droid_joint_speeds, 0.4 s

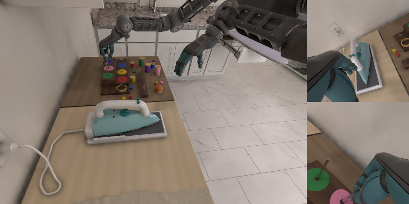R joints 24 34 -17 82 26 -57 17, 650 -386 122, 8 -2 -100, 99 -9 9, 0, tips 15 37 125, 16 55 126, 7 44 70, -10 40 62. L joints 78 39 -94 136 38 -93 97, 395 60 255, 0 0 -100, -100 0 0, 96, tips 15 12 123, 21 -106 124, 4 -106 125, -13 -107 122. Torso joints 550. Base. Camera 778 494 567, -34 -65 -68, -91 42 6

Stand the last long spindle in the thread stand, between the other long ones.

[0.00, 0.05, -0.02, 0.17, 0.00, -0.14, 0.09, 0.92, 0.000, -0.012, 0.000, -0.004, 0.017, 0.000, 0.000, 0.000, 0.004, 0.000, 0.000, 0.008, 0.00, 0.00, 0.00, 0.00, 0.00, 0.00, 0.00, 0.00, 0.000, 0.000, 0.000, 0.000, 0.000, 0.000, 0.000, 0.000, 0.000, 0.000, 0.000, 0.000, -0.001, 0.000, 0.000, 0.000]
